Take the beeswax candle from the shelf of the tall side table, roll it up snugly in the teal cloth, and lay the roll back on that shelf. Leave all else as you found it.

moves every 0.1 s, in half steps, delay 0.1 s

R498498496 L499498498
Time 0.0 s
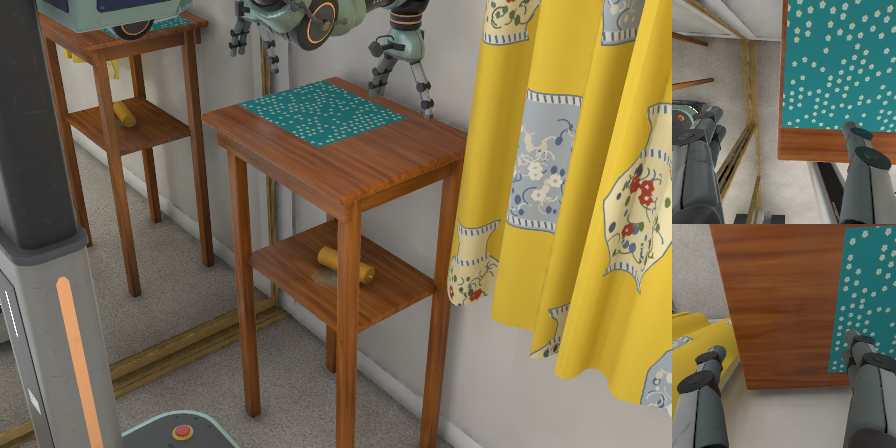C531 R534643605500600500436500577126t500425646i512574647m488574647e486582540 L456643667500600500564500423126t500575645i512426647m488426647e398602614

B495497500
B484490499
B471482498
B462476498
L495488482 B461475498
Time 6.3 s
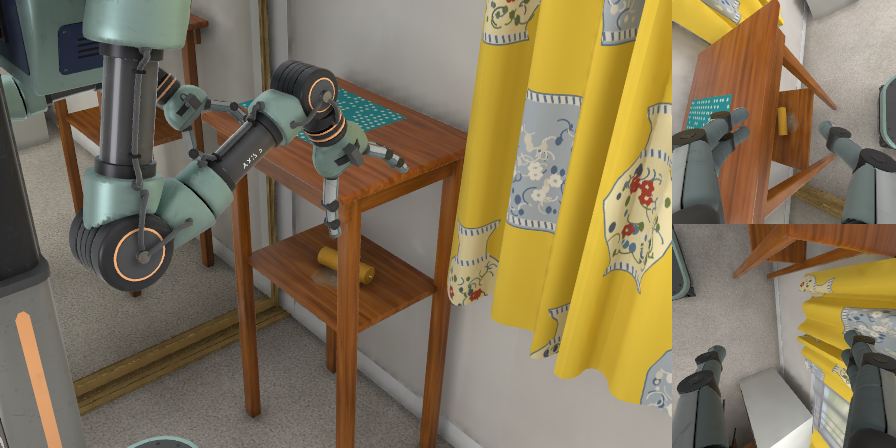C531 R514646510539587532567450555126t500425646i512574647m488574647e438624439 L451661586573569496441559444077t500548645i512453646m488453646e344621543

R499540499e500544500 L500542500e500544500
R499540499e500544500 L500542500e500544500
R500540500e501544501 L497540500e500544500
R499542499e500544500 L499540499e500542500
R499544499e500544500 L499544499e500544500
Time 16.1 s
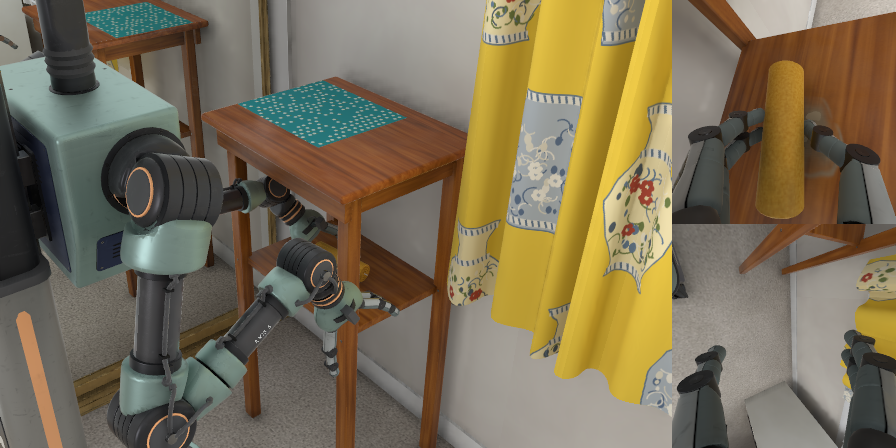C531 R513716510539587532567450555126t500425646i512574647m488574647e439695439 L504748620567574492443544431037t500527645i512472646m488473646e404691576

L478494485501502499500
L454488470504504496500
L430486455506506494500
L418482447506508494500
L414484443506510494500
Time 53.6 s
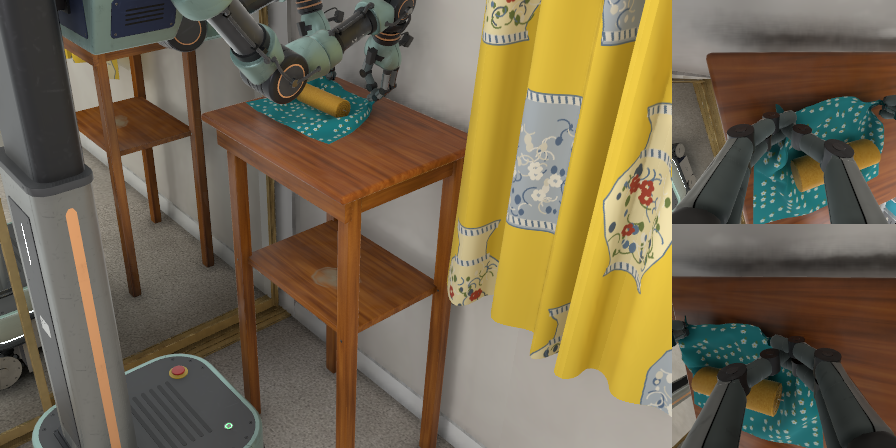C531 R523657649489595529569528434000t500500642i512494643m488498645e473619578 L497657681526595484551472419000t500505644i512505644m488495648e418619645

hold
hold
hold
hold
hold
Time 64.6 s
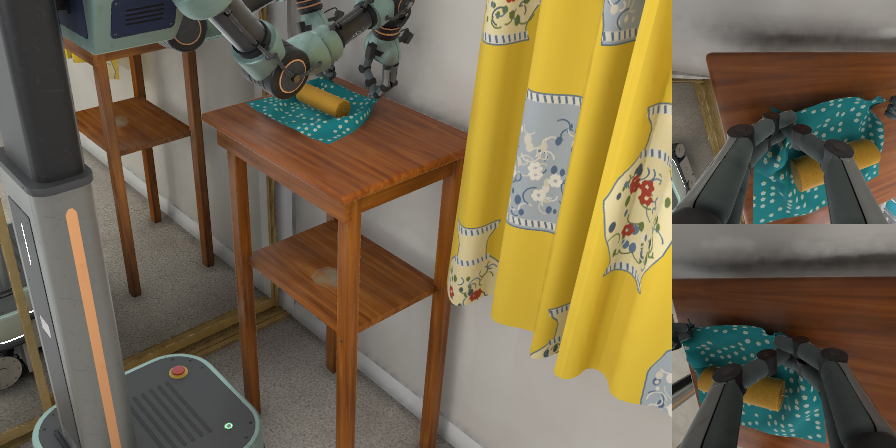C531 R523655649488596525567526430000t500497640i512498641m488508645e474617580 L497657681526595484551472419000t500505644i512505644m488496648e418619645

R497514503486508500500i500515501m500509500
R497518500490502499500i500509501
R499520499494500497500
R497520500496500499500
R499516499i500501500
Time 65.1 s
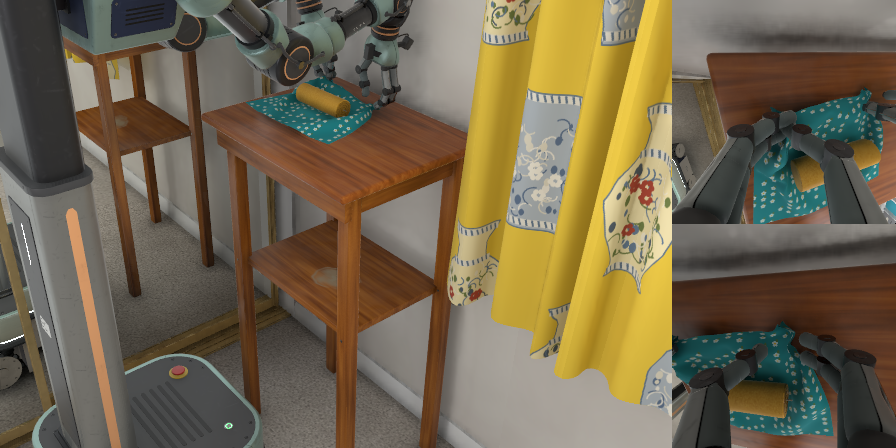C531 R523660650489598514563518424035t500473645i512525647m488526646e475613584 L497657681526595484551472419000t500505644i512505644m488496648e418619645

R499512499499500499500
R499506499499500499500
hold
hold
hold
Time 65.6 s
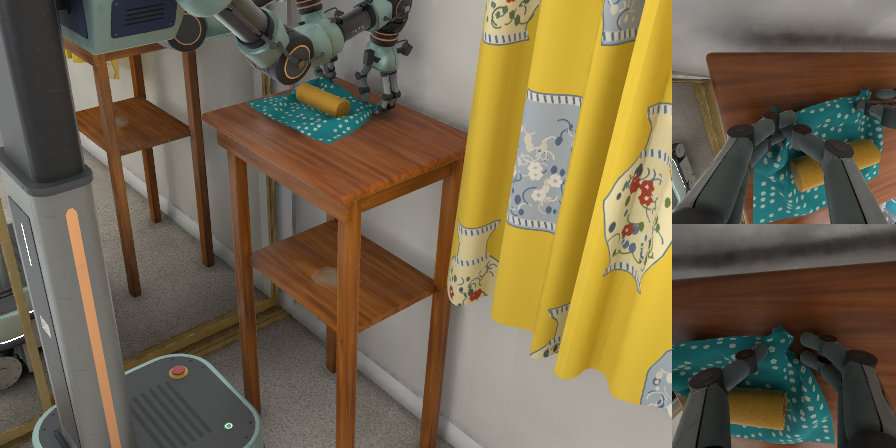C531 R523663650489599512563516424036t500473645i512526647m488526646e475612585 L497657681526595484551472419000t500505644i512505644m488496648e418619645

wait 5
R499498499490500496500
R500500500481500493500
R501500501477498492500
R500502500477498492500
R499500499486500495500
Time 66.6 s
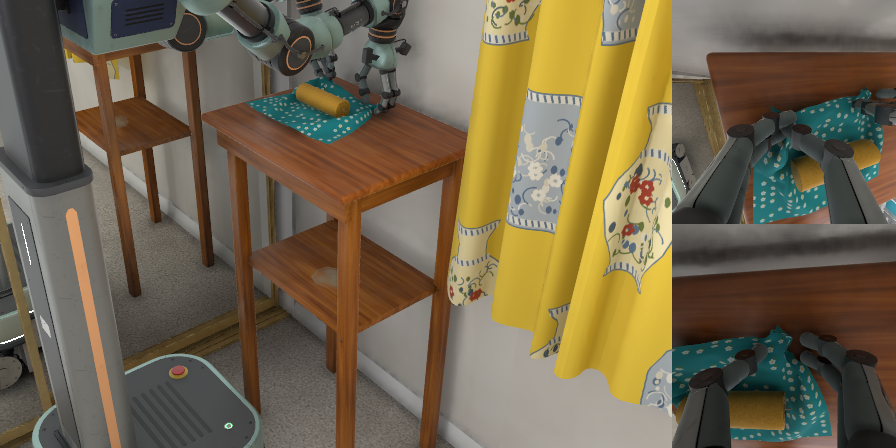C531 R523663650493600502563506423036t500473645i512526646m488526646e476608588 L497657681526595484551472419000t500505644i512505644m488496648e418619645

hold
hold
hold
hold
hold
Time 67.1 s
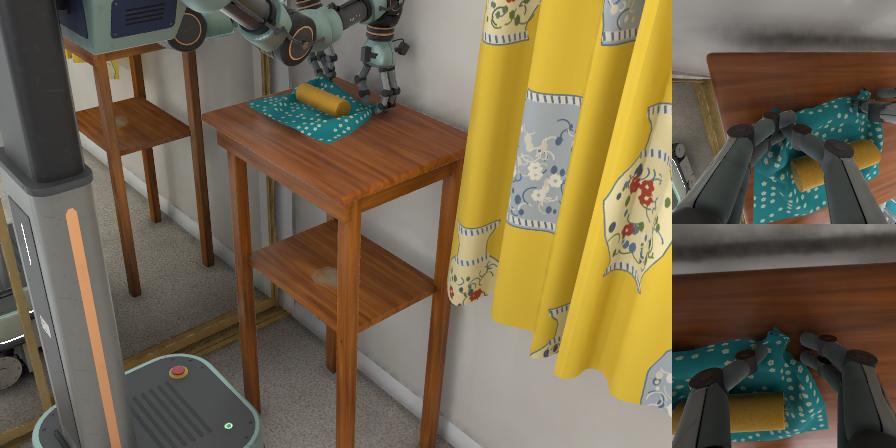C531 R523663650495600495563500423036t500473645i512526647m488526646e476605590 L497657681526595484551472419000t500505644i512505644m488496648e418619645

R499498499
R499502499
R499506499
R497508497
hold
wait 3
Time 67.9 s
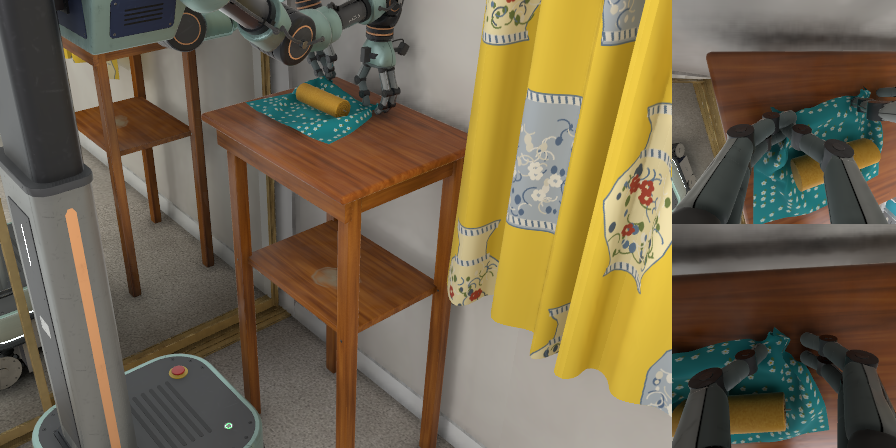C531 R523663650496600496563499423036t500473645i512526646m488526646e476605590 L496657681526595484551472419000t500505644i512505644m488496648e418619645

Rt500500501
hold
Rt500499501i500500501
Ri500500501
Rt500505500i500496501m500495500
R499508499
R497506500i500495500
R494506503t500505500i500495500m500495500
Rt500505500i500495500m500495500
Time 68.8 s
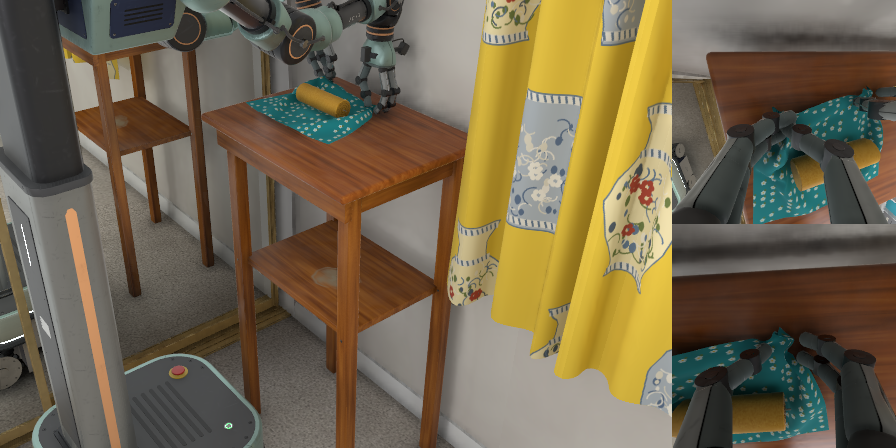C531 R523663651496600495563499423028t500478646i512525647m488521646e477605590 L496657681526595484551472419000t500505644i512505644m488496648e418619645

R493506502t500505500i500495500m500495500
R492506500t500505500i500495500m500495500
R492506500t500505500i500495500m500495500
R492506500t500505500i500495500m500495500
R493506502t500505500i500495500m500495500
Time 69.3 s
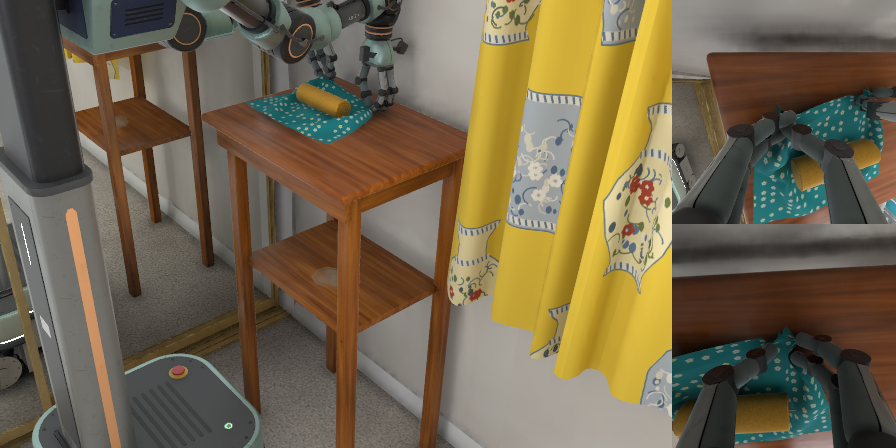C531 R523663652496600496563499423015t500485646i512520647m488514647e476605591 L496657681526595484551472419000t500505644i512505644m488496648e418619645

R493506502t500505500i500495500m500495500
Rt500505500i500495500m500495500
R493506499t500505500i500495500m500495500
R492506500t500505500i500495500m500495500
R492506500t500505500i500495500m500495500
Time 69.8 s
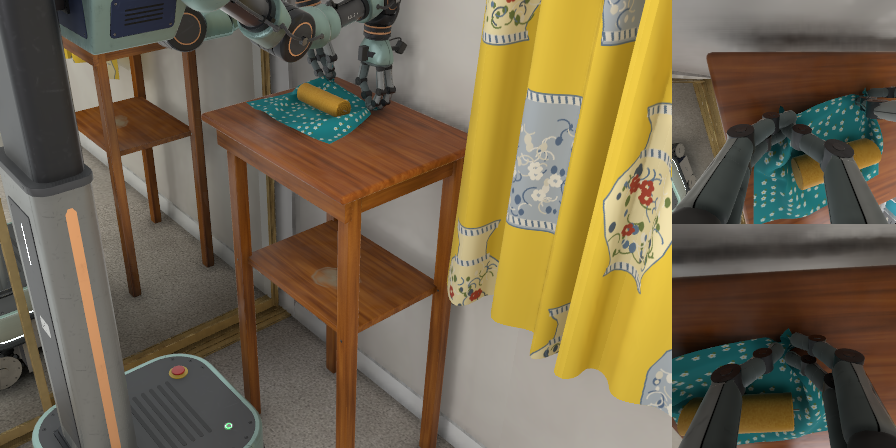C531 R522663653495600496563500423002t500492645i512515646m488507647e476604591 L496657681526595484551472419000t500505644i512505644m488496648e418619645

R493506499t500505500i500495500m500495500
R493506499t500505500i500495500m500495500
R493506499i500495500
R494506500i500495500
Ri500495500
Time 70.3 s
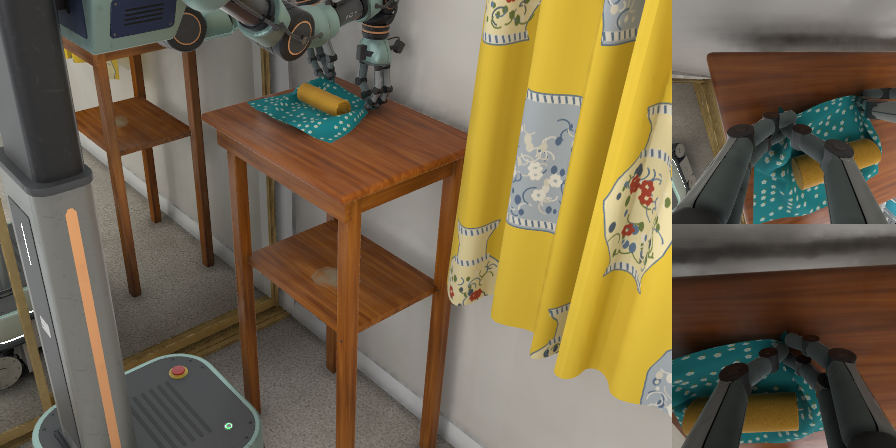C531 R521663654495600496563500423000t500497646i512509647m488503648e476604592 L496657681526595484551472419000t500505644i512505644m488496648e418619645

R493508499i500494500
R493506499i500493499
Ri500493499
Ri500492499
Rt500507496i500494497m500494497
Rt500515492i500488494m500488494
Rt500522487i500482491m500482491
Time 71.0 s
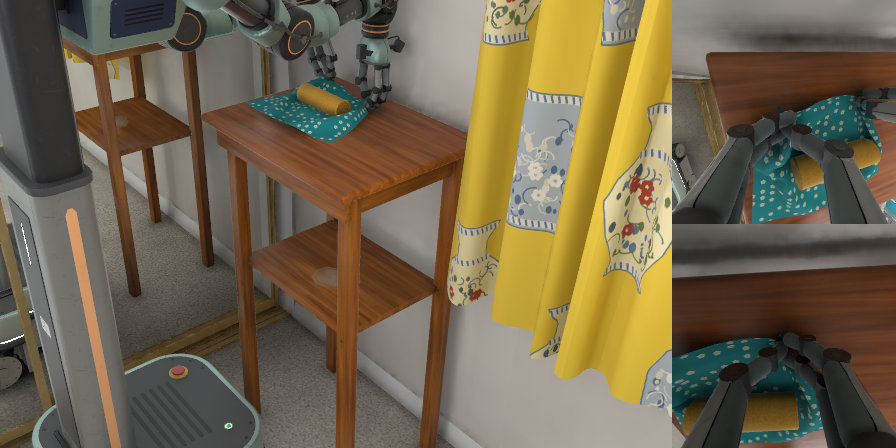C531 R521663654496600496563499422000t500496647i512507648m488503648e476603592 L497657681526595484551472419000t500505644i512505644m488496648e418619645

Rt500523486i500480490m500482490
Rt500522487
Ri500481491
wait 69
R496498496507498504500
R494498494514498508500
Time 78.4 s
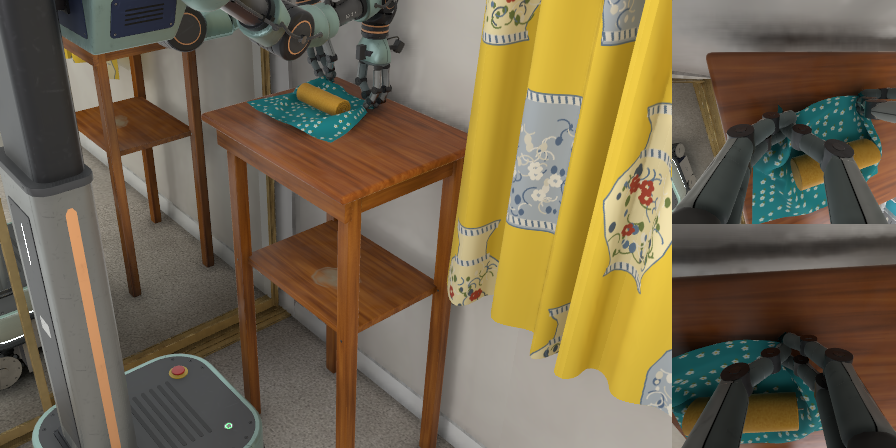C531 R521663654496600496563500423000t500499645i512507647m488500647e476603592 L497657681526595484551472419000t500505644i512505644m488496648e418619645

R494492492521498509500
R493486490526496511500
R494482489526494508500
R496482490523494502500
R494482492520494500500
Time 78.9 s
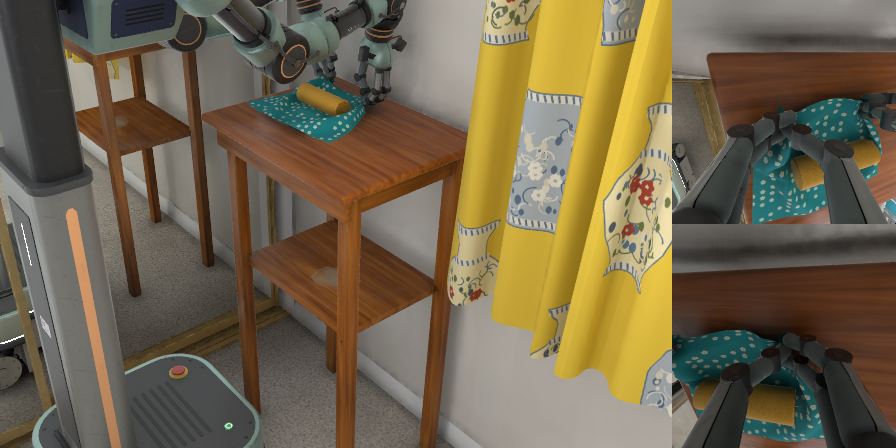C531 R520661653488598515565519427000t500499645i512507647m488500647e473612586 L497657681526595484551472419000t500505644i512505644m488496648e418619645

R496484493518494498500
R496486493517494497500
R496488493513496498500
R496492496507498498500
hold
